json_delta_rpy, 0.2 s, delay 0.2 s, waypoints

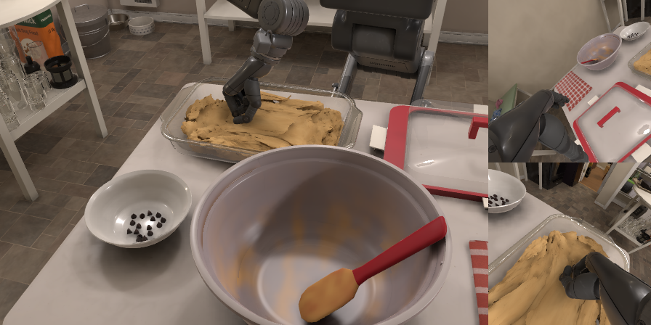R 591 -103 16, 18 28 -95, 21 -95 -24, 0, tips 36 65 99, 20 42 63, 5 39 61, -10 38 59, -22 37 55. L 456 403 318, 0 0 -100, -100 0 0, 96, tips 15 12 123, 21 -106 124, 4 -106 125, -13 -107 122, -28 -104 102. Base. Camera 1280 255 558, -68 -37 -64, -44 90 -6

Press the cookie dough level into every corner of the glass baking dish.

{"right": {"position": {"x": -3.0, "y": -11.4, "z": -4.8}, "rotation": {"roll": 0.9, "pitch": 1.6, "yaw": -0.4}, "thumb": {"thumb_x": -3.5, "thumb_y": 0.5, "thumb_z": 5.0}, "index": {"index_x": 0.0, "index_y": 0.1, "index_z": 0.0}, "middle": {"middle_x": 1.3, "middle_y": 2.2, "middle_z": 5.6}, "ring": {"ring_x": -0.1, "ring_y": 0.0, "ring_z": 0.0}, "little": {"little_x": 1.0, "little_y": 0.9, "little_z": -0.1}}, "left": {"position": {"x": 0.4, "y": -1.0, "z": 1.0}}, "base": {"forward": -0.1, "left": -0.4, "turn_left": -0.1}}
